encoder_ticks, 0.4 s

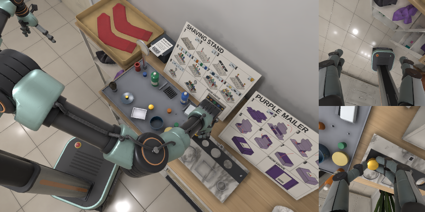R joints -17 58 66 67 -62 65, 291 -645 102, 0 0 -100, 2 -100 0, 17, tips 0 -17 145, 12 17 146, -12 16 146. L joints 14 -1 92 -1 -106 90, 491 230 189, 0 0 -100, 0 -100 0, 126, tips 0 75 145, 12 -74 147, -12 -74 147. Torso joints 918. Base. Camera -39 -587 1032, 39 14 -91, 33 -95 0
1859,2708,2795,2808,1342,2793,17,0,-17,145,12,17,146,-12,16,146,2211,2037,3094,2037,839,3072,126,0,75,145,12,-74,147,-12,-74,147,918,0,0,2048

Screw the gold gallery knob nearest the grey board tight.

1859,2709,2794,2813,1346,3394,2,0,9,132,12,-3,138,-12,-4,138,2210,2037,3095,2038,839,3072,126,0,75,145,12,-74,147,-12,-74,147,918,0,0,2048
